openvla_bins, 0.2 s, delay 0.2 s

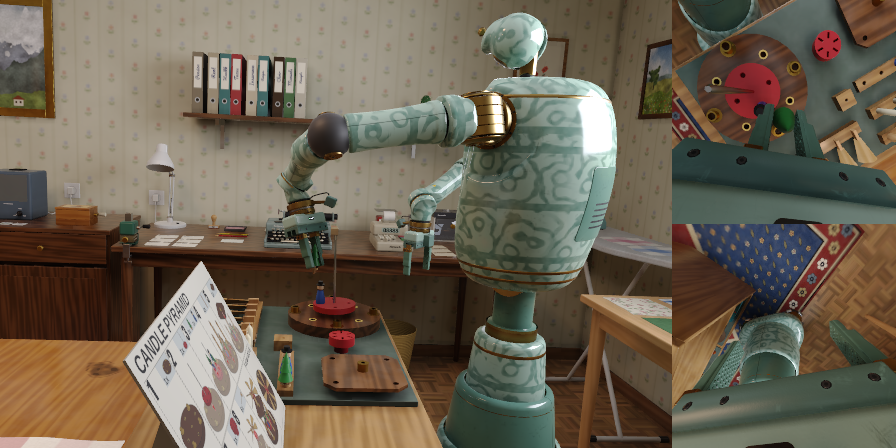R 256 141 1769, -6 99 15, 62 -8 78, 110. L -53 95 1370, 24 97 -9, -63 8 -77, 26. Base. Camera 483, 5 -99 -15

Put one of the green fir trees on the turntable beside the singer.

128 128 128 128 128 128 255 143 143 144 129 138 129 1 128 128 128
